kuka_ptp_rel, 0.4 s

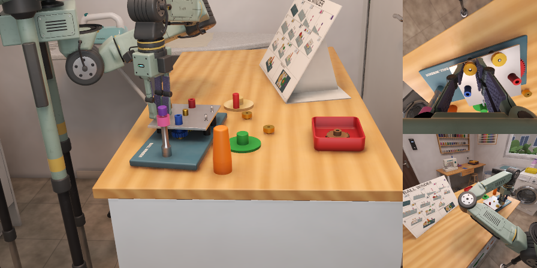R joints 2 106 68 119 65 101 102, 387 -345 79, 0 0 -100, 74 67 0, 26. Torso joints 592. Base. Camera 253 -1427 473, 20 90 -40, 97 -24 -6

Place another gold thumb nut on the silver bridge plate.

PTP_REL {A1 0.48, A2 -1.40, A3 -0.66, A4 0.03, A5 0.69, A6 1.32, A7 43.25}
GRIP(35.8)
